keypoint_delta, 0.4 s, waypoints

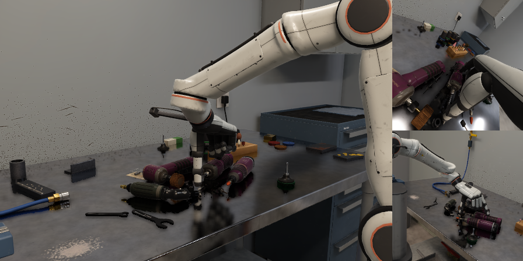R 40 304 1003, 7 98 18, 40 -20 89, 100, tips 21 -15 175, 21 150 176, 9 62 106, -14 57 94, -30 55 85. Camera 347, 0 19 98, 100 -1 0

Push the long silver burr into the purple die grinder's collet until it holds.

R503504508506494510491508476t501509503i500491503m500499499r500500499l500500499
